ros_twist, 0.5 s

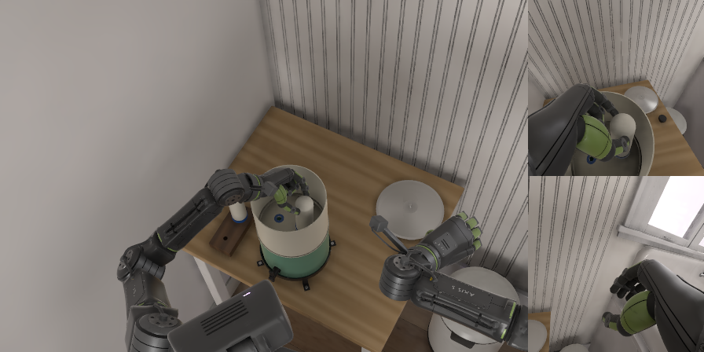R 460 -233 496, 53 -3 -85, 64 -64 42, 31, tips 15 24 125, 21 70 125, 4 70 125, -13 70 122, -27 72 109. L 501 111 340, -6 -54 -84, -100 10 1, 21, tips 15 -24 124, 15 -74 125, 6 -45 63, -10 -43 56, -22 -42 51. Base. Camera -187 -221 1771, 44 26 -86, 36 -93 -10

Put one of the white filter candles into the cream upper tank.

right_twist: {linear: {x: 0.000, y: 0.000, z: 0.000}, angular: {x: 0.00, y: 0.00, z: 0.00}}
right_gripper: {position: 0.031}
right_thumb: {thumb_x: 0.000, thumb_y: 0.000, thumb_z: 0.000}
right_index: {index_x: 0.000, index_y: 0.000, index_z: 0.000}
right_middle: {middle_x: 0.000, middle_y: 0.000, middle_z: 0.000}
right_ring: {ring_x: 0.000, ring_y: 0.000, ring_z: 0.000}
right_little: {little_x: 0.000, little_y: 0.000, little_z: 0.000}
left_twist: {linear: {x: -0.001, y: 0.000, z: -0.013}, angular: {x: 0.00, y: 0.00, z: 0.00}}
left_gripper: {position: 0.006}
left_thumb: {thumb_x: 0.000, thumb_y: 0.000, thumb_z: 0.000}
left_index: {index_x: 0.000, index_y: 0.000, index_z: 0.000}
left_middle: {middle_x: 0.000, middle_y: 0.000, middle_z: 0.000}
left_ring: {ring_x: 0.000, ring_y: 0.000, ring_z: 0.000}
left_little: {little_x: 0.000, little_y: 0.000, little_z: 0.000}
cmd_vel: {linear: {x: 0.000, y: 0.000}, angular: {z: 0.000}}
